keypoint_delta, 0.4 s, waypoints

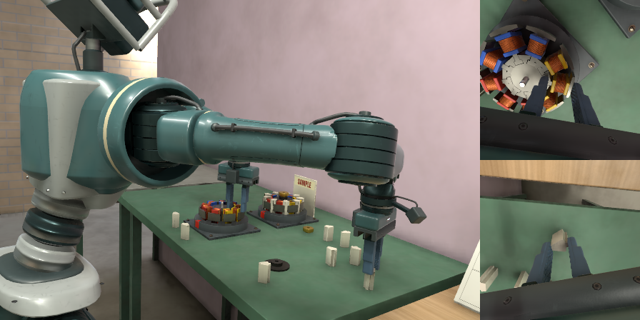R 293 335 779, 1 100 0, -64 1 -77, 24. L 6 313 1104, 0 100 1, 88 1 -47, 35. Base. Camera 1206, 1 16 99, 100 -5 0

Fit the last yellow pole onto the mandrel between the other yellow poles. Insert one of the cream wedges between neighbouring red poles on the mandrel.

R499488501485501482515501519 L500493500503500499495499503 B500500500
